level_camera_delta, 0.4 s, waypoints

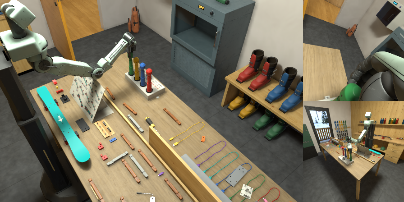R -177 1214 1750, 0 100 0, 7 0 100, 38, tips 20 26 149, 32 83 150, 8 84 150, -13 51 67. Base. Camera 2298, 0 71 71, 100 0 0

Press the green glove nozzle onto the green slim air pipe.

R500501500500500500510t500494500i499507500m500507500r500499501 B500500500
